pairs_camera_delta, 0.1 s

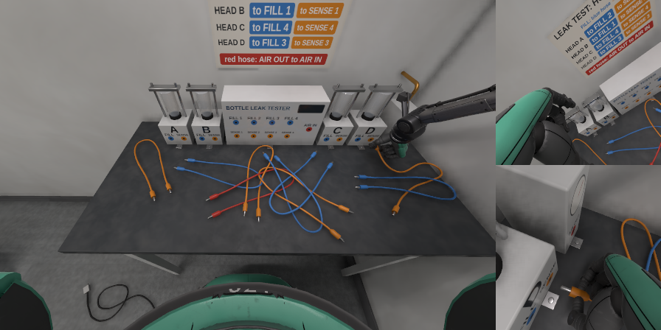R 483 -60 657, -31 26 91, 94 21 26, 0, tips 18 36 105, 19 56 107, 7 45 63, -10 44 55, -22 42 51. L -116 -249 178, 0 63 78, 0 78 -63, 72, tips 15 12 123, 15 -106 124, 6 -44 74, -10 -40 66, -22 -39 60. Base. Head 0 47. Camera 1350, 0 -63 -78

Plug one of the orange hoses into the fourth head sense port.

R: position x=-1 y=+3 z=+0 rotation rx=+0.3 ry=-0.2 rz=-0.2 thumb thumb_x=+1 thumb_y=+11 thumb_z=-5 index index_x=+3 index_y=-13 index_z=-9 middle middle_x=+0 middle_y=+1 middle_z=-1 ring ring_x=+0 ring_y=+0 ring_z=+0 little little_x=+0 little_y=+0 little_z=+0 | L: position x=+1 y=-2 z=+2 rotation rx=-0.1 ry=+0.0 rz=+0.0 thumb thumb_x=+0 thumb_y=+0 thumb_z=+0 index index_x=+0 index_y=+0 index_z=+0 middle middle_x=+0 middle_y=+0 middle_z=+0 ring ring_x=+0 ring_y=+0 ring_z=+1 little little_x=+0 little_y=+0 little_z=+0
